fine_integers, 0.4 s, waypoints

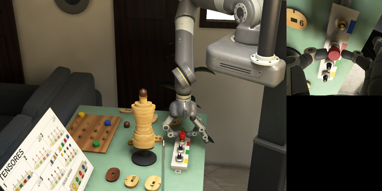R 267 120 56, 0 0 -100, -75 -66 0, 29, tips 0 -27 157, 30 99 174, 0 26 160, -30 97 175. Base. Camera -520 1336 981, 56 -69 -45, -78 -63 -1
26653,11955,5622,-28607,12973,-25,2938,0,-2691,15746,3034,9905,17449,0,2577,16000,-3034,9681,17528,0,0,0

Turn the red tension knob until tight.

26653,11955,5622,-31395,580,5,2913,0,-2746,15752,3034,10180,17355,0,2533,15985,-3034,10069,17329,-21,2,1
